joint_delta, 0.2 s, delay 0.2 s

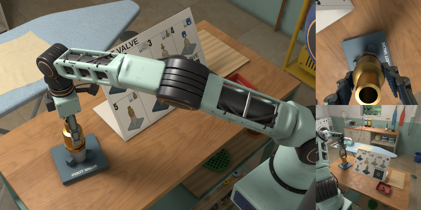R joints -57 57 -39 63 34 70 122, 532 390 152, 0 0 -100, -98 20 0, 58. Torso joints 373. Base. Camera -191 638 1097, 52 -41 -75, -61 -79 1

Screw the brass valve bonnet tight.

R497500498502497497502517
